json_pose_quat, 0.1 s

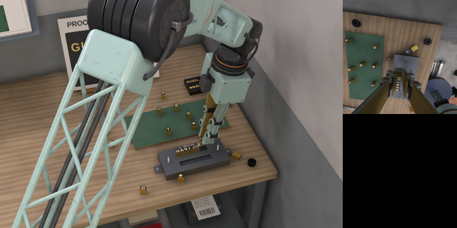R 830 115 81, -16 11 -98, -59 -80 0, 15. Base. Camera 30 -366 1077, 57 43 -70, 59 -81 -1
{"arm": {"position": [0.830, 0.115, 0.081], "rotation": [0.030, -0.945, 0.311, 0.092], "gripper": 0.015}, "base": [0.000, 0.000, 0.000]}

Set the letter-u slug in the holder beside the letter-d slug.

{"arm": {"position": [0.829, 0.115, 0.080], "rotation": [0.035, -0.946, 0.310, 0.090], "gripper": 0.000}}
